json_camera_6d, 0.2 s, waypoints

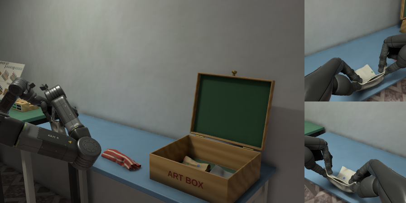R -418 103 1506, -35 81 47, 59 -20 78, 0, tips 14 40 125, 24 50 126, 2 50 126, -10 43 56, -22 42 51. L -488 90 1564, 33 94 -7, -69 19 -70, 0, tips 15 -39 126, 26 -48 125, 9 -51 127, -10 -43 56, -22 -42 51. Base. Camera 615, -1 -97 -25
{"right": {"position": [-0.418, 0.103, 1.506], "rotation": [-0.731, -0.549, 0.405, 0.586, -0.203, 0.784], "gripper": 0.000, "thumb": [0.014, 0.040, 0.125], "index": [0.024, 0.050, 0.126], "middle": [0.002, 0.050, 0.126], "ring": [-0.010, 0.043, 0.056], "little": [-0.022, 0.042, 0.051]}, "left": {"position": [-0.488, 0.090, 1.564], "rotation": [0.646, -0.276, -0.711, -0.690, 0.186, -0.699], "gripper": 0.000, "thumb": [0.015, -0.039, 0.126], "index": [0.026, -0.048, 0.125], "middle": [0.009, -0.051, 0.127], "ring": [-0.010, -0.043, 0.056], "little": [-0.022, -0.042, 0.051]}, "base": [0.000, 0.000, 0.000]}

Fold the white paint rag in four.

{"right": {"position": [-0.426, 0.106, 1.495], "rotation": [-0.732, -0.548, 0.405, 0.585, -0.201, 0.786], "gripper": 0.000, "thumb": [0.018, 0.065, 0.114], "index": [0.020, 0.037, 0.120], "middle": [0.005, 0.038, 0.119], "ring": [-0.010, 0.043, 0.056], "little": [-0.021, 0.042, 0.051]}, "left": {"position": [-0.497, 0.093, 1.554], "rotation": [0.646, -0.276, -0.711, -0.691, 0.183, -0.699], "gripper": 0.000, "thumb": [0.018, -0.066, 0.115], "index": [0.020, -0.037, 0.120], "middle": [0.005, -0.037, 0.120], "ring": [-0.010, -0.043, 0.055], "little": [-0.021, -0.041, 0.051]}, "base": [0.000, 0.000, 0.000]}
